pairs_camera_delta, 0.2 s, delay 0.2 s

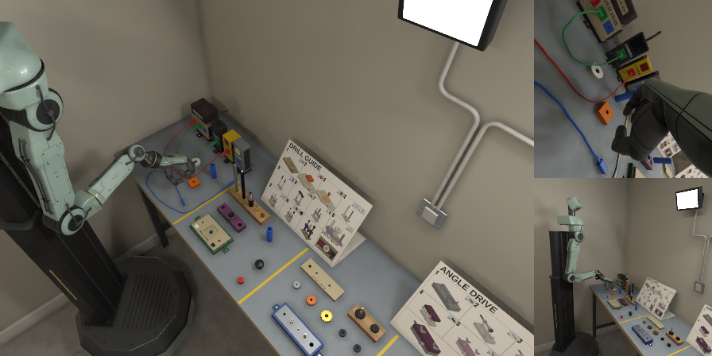R -339 7 1693, 36 77 53, 73 -59 35, 13, tips 22 34 129, 23 79 130, 8 52 89, -13 48 80. Base. Camera 1379, 0 -64 -77

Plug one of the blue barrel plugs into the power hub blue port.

position x=-2 y=+69 z=-30 rotation rx=-9.8 ry=+14.5 rz=+14.0 grip=+1 thumb thumb_x=+0 thumb_y=+0 thumb_z=+0 index index_x=+0 index_y=+0 index_z=+0 middle middle_x=+0 middle_y=+0 middle_z=+0 ring ring_x=+0 ring_y=+0 ring_z=-1 | base forward=+0 left=+0 turn_left=+0.0
